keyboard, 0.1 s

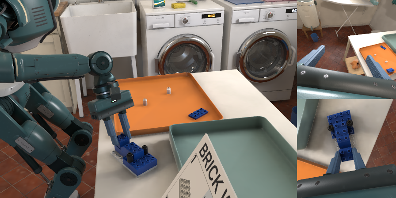R -96 462 676, 22 94 -27, -79 1 -62, 31. L -98 132 1437, 83 50 -26, -32 4 -95, 110. Base. Camera 510, -2 46 89, 100 5 0

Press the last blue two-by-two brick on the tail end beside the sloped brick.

R> f5 j1 x31
